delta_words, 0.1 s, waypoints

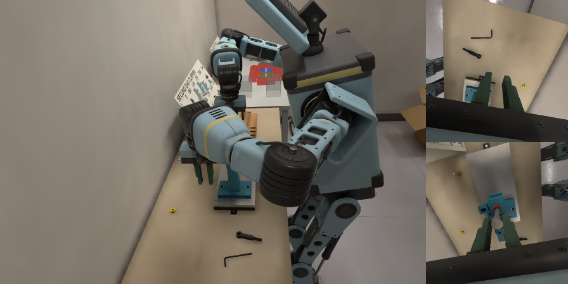R 12 570 1044, 0 100 0, 99 0 -15, 21. L -82 560 721, 0 100 0, -99 0 14, 21. Base. Camera 851, -6 52 86, 99 11 0

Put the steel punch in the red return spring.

R left 1 down 20 tipaway 0 close 21 L right 0 B500500500
